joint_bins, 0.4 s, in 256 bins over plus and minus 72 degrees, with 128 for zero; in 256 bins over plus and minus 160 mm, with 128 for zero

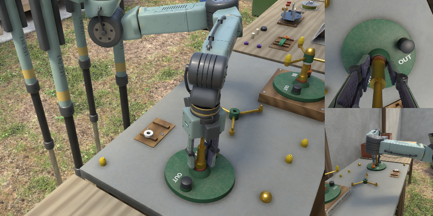R joints -34 100 88 103 -100 -90 -40, 702 -151 58, 0 0 -100, -49 -87 0, 35. Torso joints 617. Base. Camera 993 -635 612, -53 62 -58, 76 65 0

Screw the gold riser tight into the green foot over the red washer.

128 133 132 128 124 133 44 75 128 128 128 128
